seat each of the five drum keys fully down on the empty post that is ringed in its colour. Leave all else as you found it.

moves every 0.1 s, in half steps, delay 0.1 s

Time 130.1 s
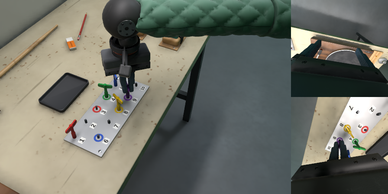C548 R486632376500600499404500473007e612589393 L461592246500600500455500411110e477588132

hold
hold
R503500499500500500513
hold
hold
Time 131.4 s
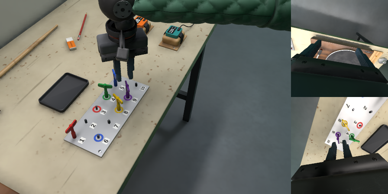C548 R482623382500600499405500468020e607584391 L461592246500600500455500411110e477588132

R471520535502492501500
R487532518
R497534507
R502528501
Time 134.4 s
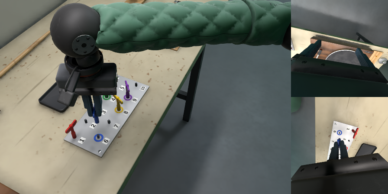C548 R469622344500600500400500501007e590586381 L461592246500600500455500411110e477588132

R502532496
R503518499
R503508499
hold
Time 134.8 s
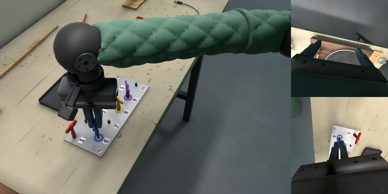C548 R469628344500600499400500503007e590589381 L461592246500600500455500411110e477588132

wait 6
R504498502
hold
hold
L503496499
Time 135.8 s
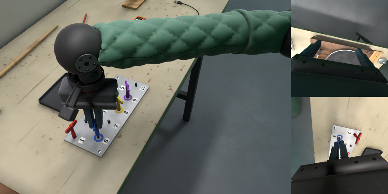C548 R469628344500600499400500503007e590589381 L461592246500600500455500411110e477588132

R502496501502500501500e488500492
R500498504e488500492
R501500507e490502493
R502502505500502500500
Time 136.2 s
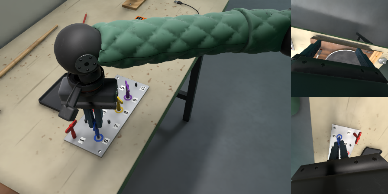C548 R469628345500600500400500503007e590588381 L461592246500600500455500411110e477588132

R504502502500504500500
R503504499500506500500
R503504499
R502502501500496500500
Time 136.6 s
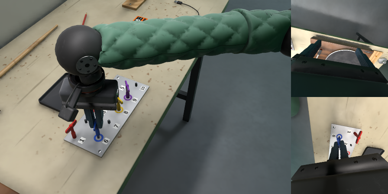C548 R469629345500600500400500506007e590589382 L461592246500600500455500411110e477588132

R502502501500488500500
R501504498500496500500
R503506499500506500500
R503510499
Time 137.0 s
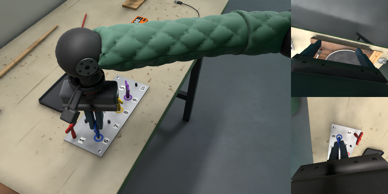C548 R469631345500600500400500504007e590589381 L461592246500600500455500411110e477588132

R502510501500500500500
R502506501
R503500499500498500500
hold
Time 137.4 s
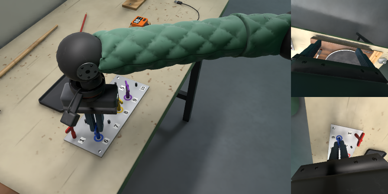C548 R469633345500600500400500504007e590590381 L461592246500600500455500411110e477588132

hold
R502498501500500500513
hold
hold
R503498499
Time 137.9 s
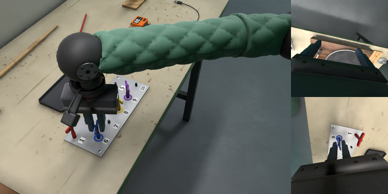C548 R469633345500600500400500504020e590590381 L461592246500600500455500411110e477588132

R503492499
R503474499
R500454500499502502500
R487448499499514502500
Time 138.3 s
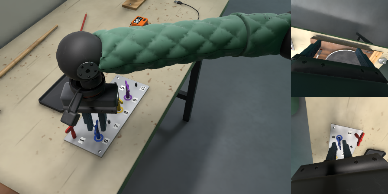C548 R469630345500600500400500504020e590589381 L461592246500600500455500411110e477588132

R472454498500530500500e457478473
R450474494501542498500
R434492496500546500500
R445514494500540500500
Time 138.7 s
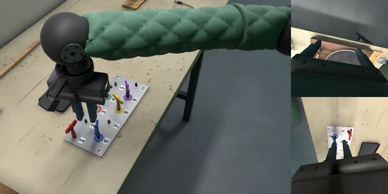C548 R463622345500600500403500523020e584585378 L461592246500600500455500411110e477588132

R468528498499532502500
R489534499501518503500
R501532503
R503524499 L504496502
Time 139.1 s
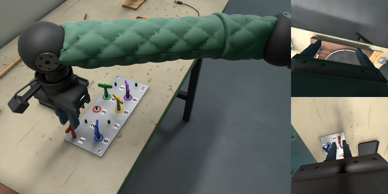C548 R454628344500600500411500545020e578588373 L461592246500600500455500411110e477588132

R503518499
hold
hold
R502496501
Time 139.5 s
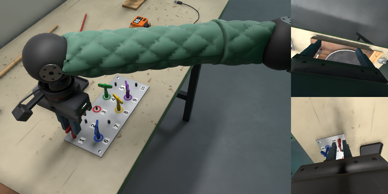C548 R454633344500600500411500545020e578590373 L461592246500600500455500411110e477588132

L504496500
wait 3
R503498499500500500480
hold
R502496501
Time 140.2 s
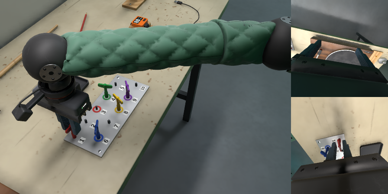C548 R454633344500600500411500545020e578590372 L461592246500600500455500411110e477588132

hold
hold
hold
R502486501
R502468501e487486490
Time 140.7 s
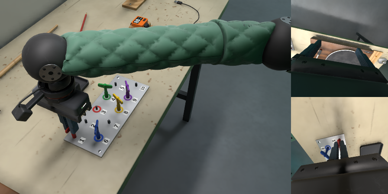C548 R454633344500600500411500545007e578590372 L461592246500600500455500411110e477588132

R506452507500492500500e490476493
R512448517500478500500
R521458536500464500500
R530472558500454500500
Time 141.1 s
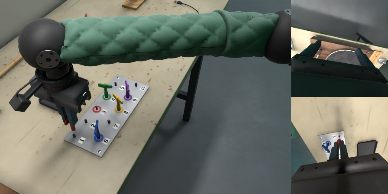C548 R456623347500600501406500535007e580584375 L461592246500600500455500411110e477588132

R538486570498450499500
R540496576498448499500
R534506564500454500500e523502517 L502496501
R525516547500464500500e517506510
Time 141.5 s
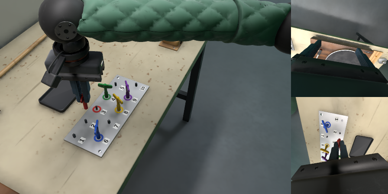C548 R463622362500600500400500498007e589584381 L461592246500600500455500411110e477588132

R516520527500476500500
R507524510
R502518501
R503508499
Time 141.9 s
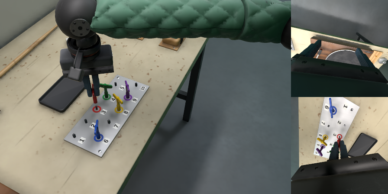C548 R466627367500600500401500484007e591586382 L461592246500600500455500411110e477588132

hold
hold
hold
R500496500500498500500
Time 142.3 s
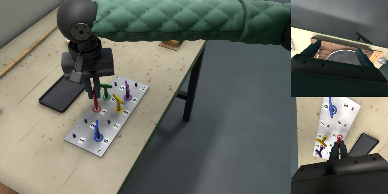C548 R466628367500600500401500484007e591586383 L461592246500600500455500411110e477588132

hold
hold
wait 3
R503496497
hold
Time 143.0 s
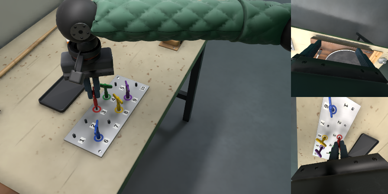C548 R466628367500600500401500483007e591586382 L461592246500600500455500411110e477588132

R501498498
hold
hold
R503498499514500504500
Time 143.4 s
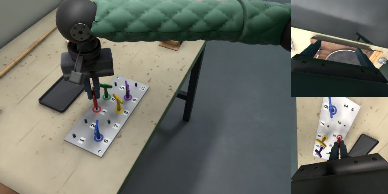C548 R465628367500600500401500483007e591586382 L461592246500600500455500411110e477588132

R502500501523500506500
R502500501518502504500
R503502499506504501500
R503506499500504500500
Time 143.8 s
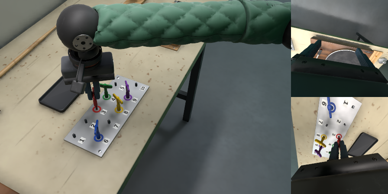C548 R465628367498599511401500484007e592585383 L461592246500600500455500411110e477588132

R503506499500502500500
R502502501500496500500
R503500499500490500500
R503504499500496500500
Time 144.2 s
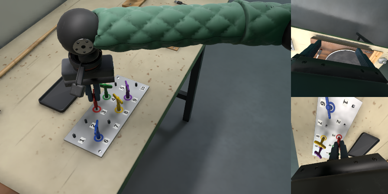C548 R465630367498599511401500483007e592586383 L461592246500600500455500411110e477588132

R503506499500506500500
R503510499
R503512499500498500500
hold
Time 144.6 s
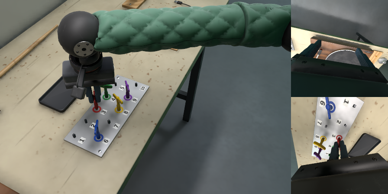C548 R466632367498599511401500485007e592587383 L461592246500600500455500411110e477588132

hold
R503500499500500500513
hold
hold
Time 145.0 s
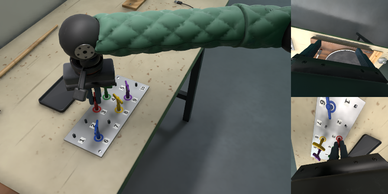C548 R466633367498599512401500483010e592587383 L461592246500600500455500411110e477588132

hold
R500492500
R502472501e486490491
R503450499500500500540e488478492
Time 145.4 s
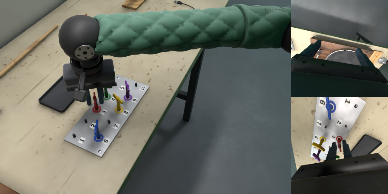C548 R466633367498599511401500483020e592587383 L461592246500600500455500411110e477588132

R503436499
R503430499
R505420504
R507412510
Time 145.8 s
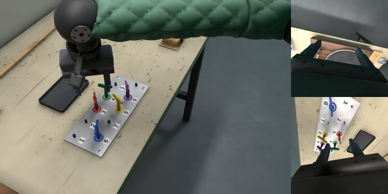C548 R466619367498599511401500483060e591579383 L461592246500600500455500411110e477588132

R509418518e492466494 Le498506508
R513430524e497468497
R517454525
R514478522
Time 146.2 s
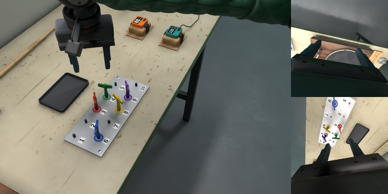C548 R468603371498599511401500483060e593572384 L461592246500600500455500411110e477588132

R508490512
hold
hold
hold
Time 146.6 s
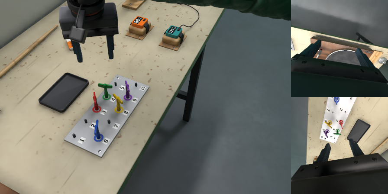C548 R469602374498599511401500483060e594572384 L461592246500600500455500411110e477588132

hold
hold
hold
hold
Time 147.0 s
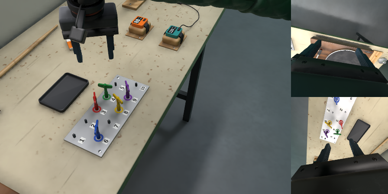C548 R469602374498599511401500483060e594572384 L461592246500600500455500411110e477588132

hold
hold
hold
hold
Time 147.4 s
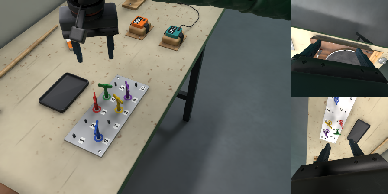C548 R469602374498599511401500483060e594572384 L461592246500600500455500411110e477588132

done
